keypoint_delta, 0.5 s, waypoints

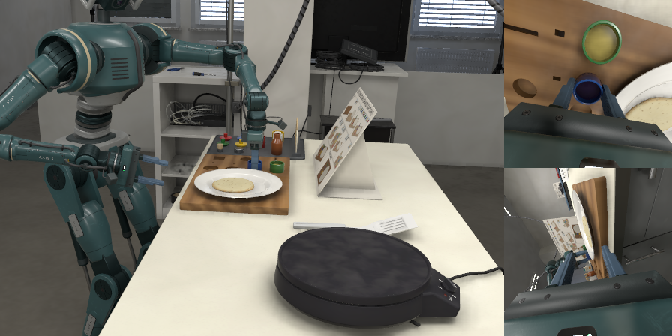R -247 511 1529, 96 24 13, -23 97 -3, 50. L 25 542 1731, 0 100 0, -7 0 -100, 47. Base. Camera 1432, 1 30 95, 100 -3 0

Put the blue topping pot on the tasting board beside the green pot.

R500500500 L500501500499500488501500512 B500500500
